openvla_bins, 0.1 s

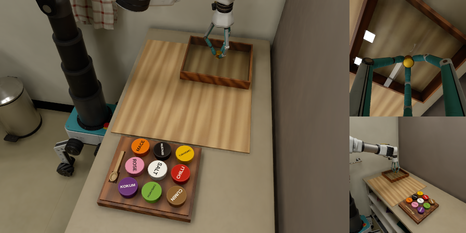R 184 -266 1239, 1 63 77, 98 13 -12, 20, tips 0 -15 198, 15 10 199, -14 9 199. Base. Camera 870, -1 -63 -78

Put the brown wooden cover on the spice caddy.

124 125 113 128 128 128 73 128 130 126 125 126 125 131 126 125 128 128 128
